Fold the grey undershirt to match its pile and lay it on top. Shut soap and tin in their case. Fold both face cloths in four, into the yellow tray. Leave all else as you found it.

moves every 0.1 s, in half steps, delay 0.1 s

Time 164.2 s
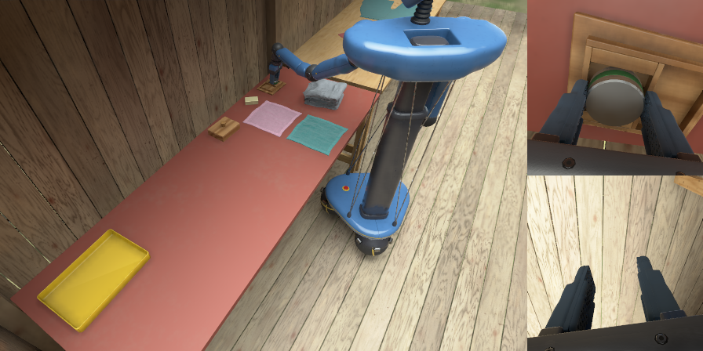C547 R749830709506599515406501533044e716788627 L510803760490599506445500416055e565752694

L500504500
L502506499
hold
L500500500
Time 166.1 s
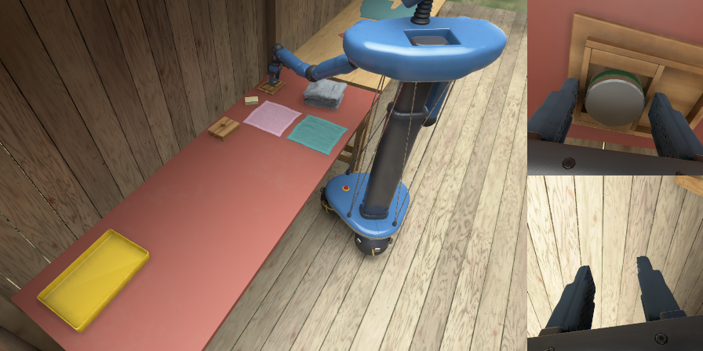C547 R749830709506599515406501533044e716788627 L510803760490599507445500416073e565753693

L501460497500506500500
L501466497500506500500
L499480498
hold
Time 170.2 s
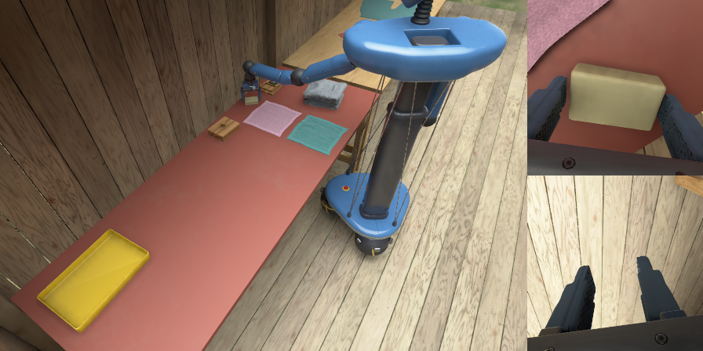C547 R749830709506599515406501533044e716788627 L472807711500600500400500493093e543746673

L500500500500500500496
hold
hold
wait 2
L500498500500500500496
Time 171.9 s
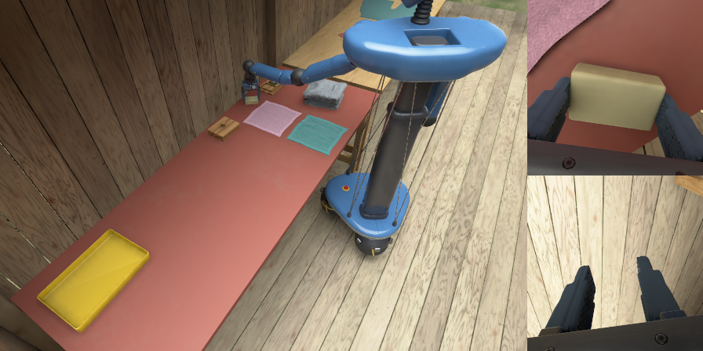C547 R749830709506599515406501533044e716788627 L472805711500600500400500493084e543746673

L506462506500502500500
L513466518500510500500
L523470530500518500500
L533476543500526500500
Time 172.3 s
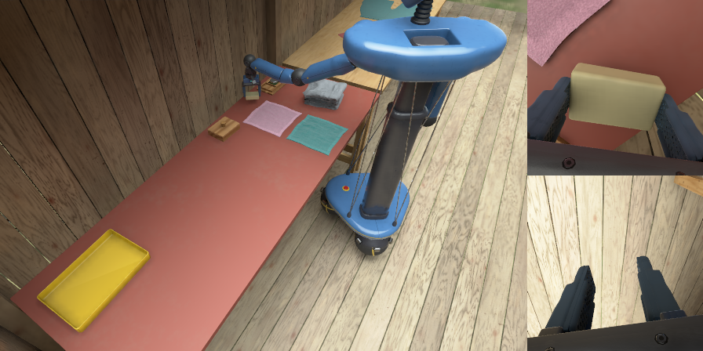C547 R749830709506599515406501533044e716788627 L474798714500600500400500498084e543746674

L540480551500532500500
L541486552500532500500
L540492551500530500500
L539496549500530500500
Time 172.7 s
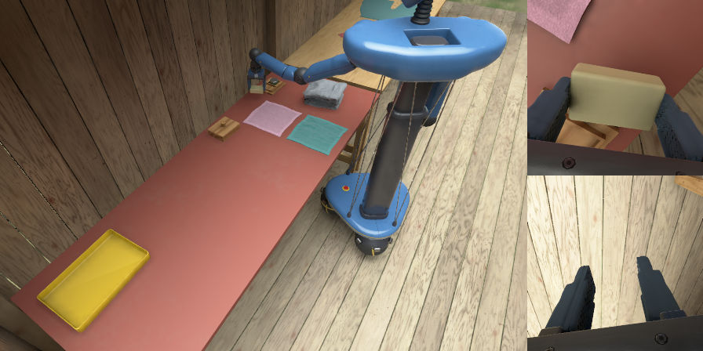C547 R749830709506599515406501533044e716788627 L483794725500600500402500521084e548748679

L538498547502530499500
L538502547502530499500
L537502550500530500500
L536504548500526500500
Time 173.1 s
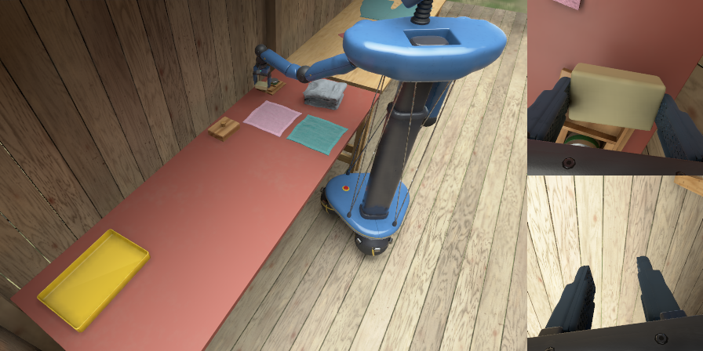C547 R749830709506599515406501533044e716788627 L491795735500600501410500543084e552748684

L534504545500524500500
L530508538500518500500
L523512530500512500500
L514516519
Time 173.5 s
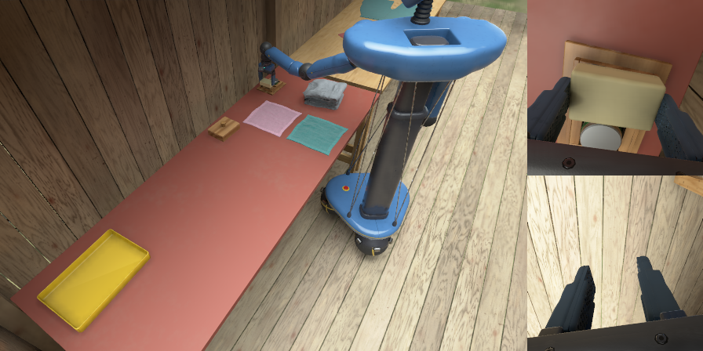C547 R749830709506599515406501533044e716788627 L498797745500600500418500557084e555747689

L510518513503504501500
L506512506
L503504501500500500500
hold
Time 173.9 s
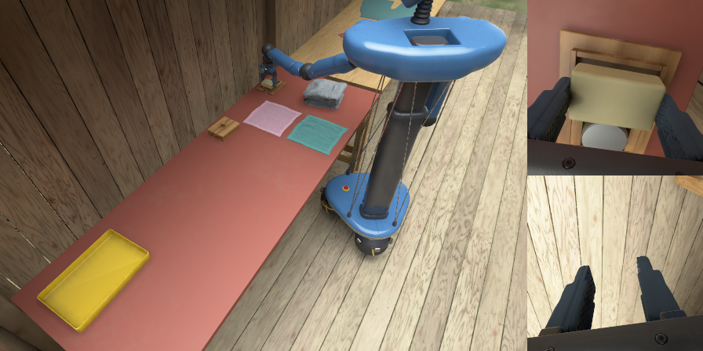C547 R749830709506599515406501533044e716788627 L500800747500600501419499559084e557748690

L499498498
hold
L499500498
L499502498
L499502498
L499504498498502501500
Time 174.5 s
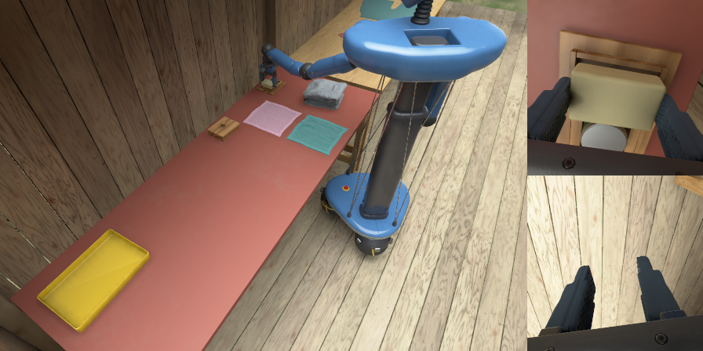C547 R749830709506599515406501533044e716788627 L500800747500600501419500559084e557748690

L499506498
L500506500
L502506499
L502506499
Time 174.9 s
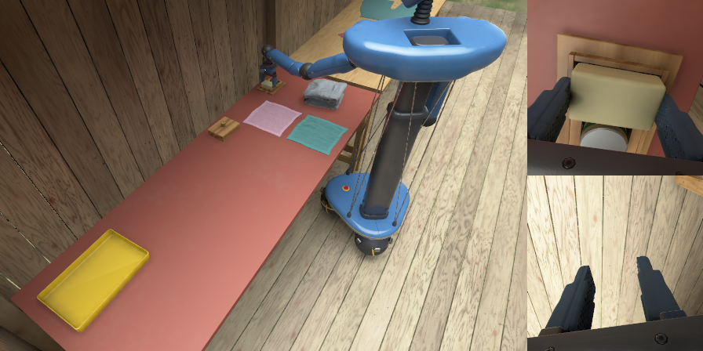C547 R749830709506599515406501533044e716788627 L500802747500600500420500560084e557747691

L500506500
L500506500
L499506498
L499506498
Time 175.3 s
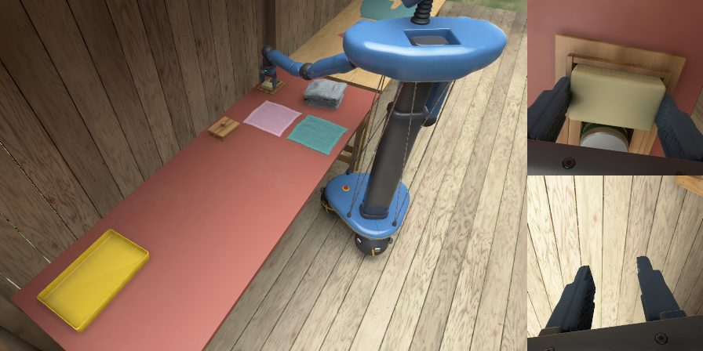C547 R749830709506599515406501533044e716788627 L500803747499600500420500560084e557748690

L500504500
L500506500
hold
L500500500
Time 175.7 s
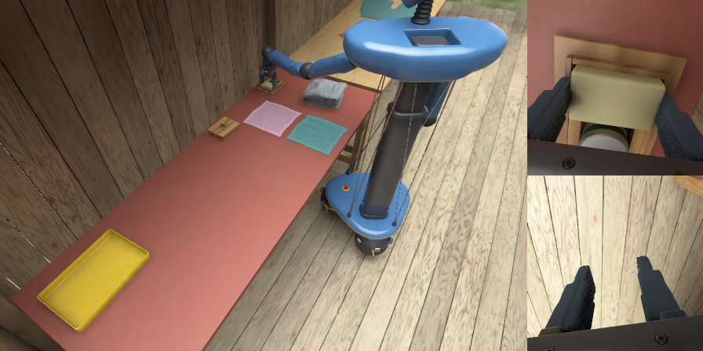C547 R749830709506599515406501533044e716788627 L500804747500600500420500560084e556747691

L500500500500500500500
hold
hold
hold
hold
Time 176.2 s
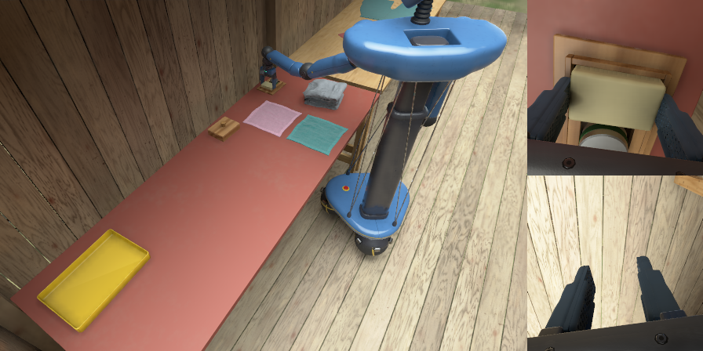C547 R749830709506599515406501533044e716788627 L500804747500600500420500560084e557747691

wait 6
L502500499500500500508
hold
L500500500500498500510
L500500500500498500508
hold
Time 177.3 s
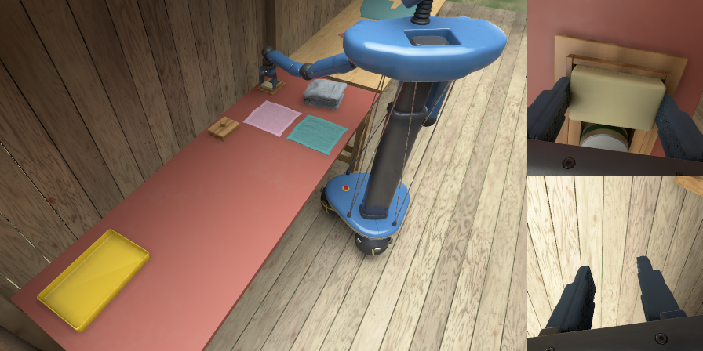C547 R749830709506599515406501533044e716788627 L500804747500600500419500559092e557748690

hold
hold
L500496500
L499492498
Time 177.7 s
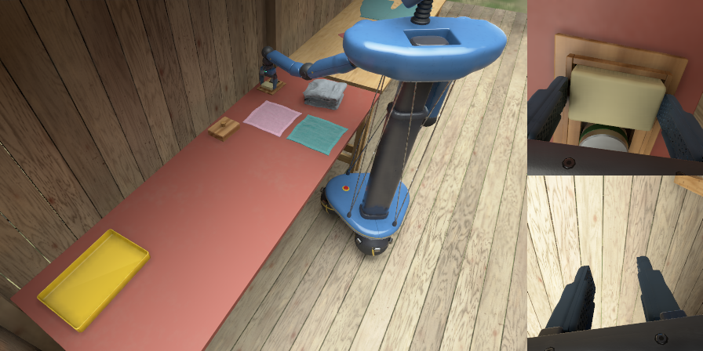C547 R749830709506599515406501533044e716788627 L500804747500600500419500559092e557748690

L499476498500498500500
L500464496500496500500
L498462497
L499470498499498498500
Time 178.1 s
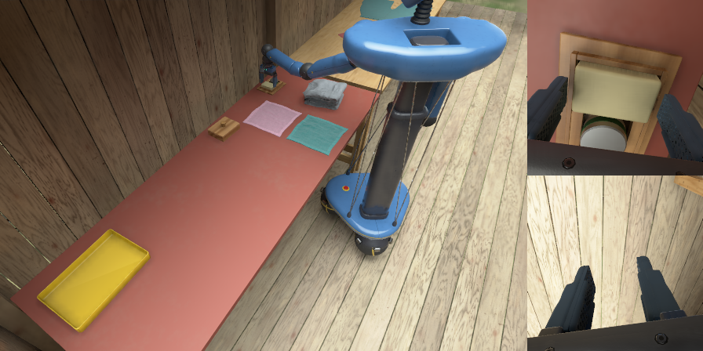C547 R749830709506599515406501533044e716788627 L500799746500600500418500558092e557747690

L500482500
hold
hold
hold
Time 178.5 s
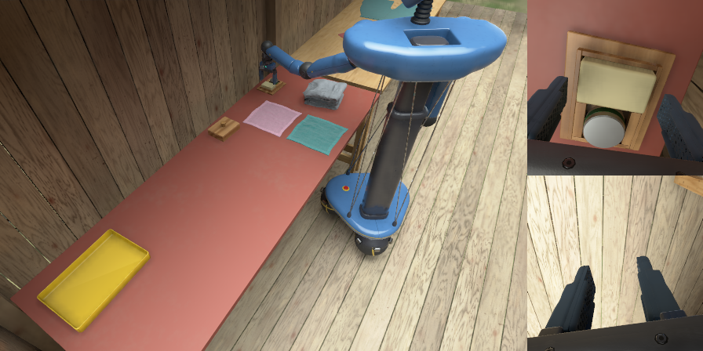C547 R749830709506599515406501533044e716788627 L500795746500600499418501557092e556746691

hold
L493494488504492502500
L483488473505486504495
L475484459503478505500
L471480448504472507500
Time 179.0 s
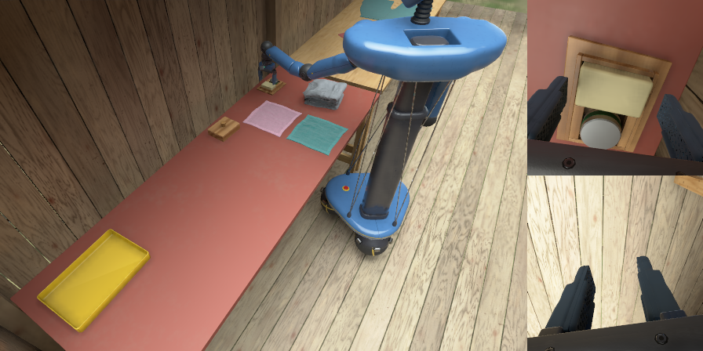C547 R749830709506599515406501533044e716788627 L498794743499600501415498552092e556749688

L463478438507470508500
L459478433509468506496
L458480432509466506500
L460484431509466506496
